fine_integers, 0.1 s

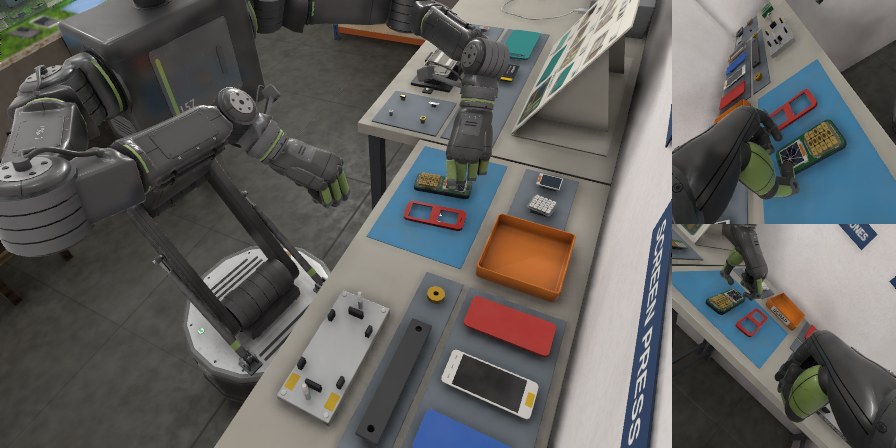R 401 -2 92, 16 8 -98, 89 43 18, 0, tips 21 44 81, 17 48 124, 6 44 75, -10 40 66, -23 39 60. L 512 228 29, 1 0 -100, -35 94 -1, 19, tips 16 -23 106, 17 -71 107, 6 -44 73, -10 -40 66, -22 -40 59. Base. Camera 822 -403 655, -49 47 -73, 76 65 -9
40116,-204,9249,16116,25778,2276,0,2114,4388,8055,1720,4772,12448,630,4353,7467,-1017,4039,6638,-2260,3908,5992,51163,22838,2940,-5621,30804,-82,1932,1631,-2284,10597,1699,-7060,10695,631,-4372,7343,-982,-4000,6556,-2163,-3956,5907,0,0,0

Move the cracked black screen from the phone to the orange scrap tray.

40110,-178,9253,16116,25777,2283,0,2152,4367,8034,1678,4766,12475,620,4357,7474,-1019,4039,6629,-2260,3914,5992,51152,22839,2892,-5622,30810,-60,2316,1705,-2048,10654,1672,-7390,10797,631,-4371,7441,-983,-4001,6653,-2063,-3857,6008,-12,4,1
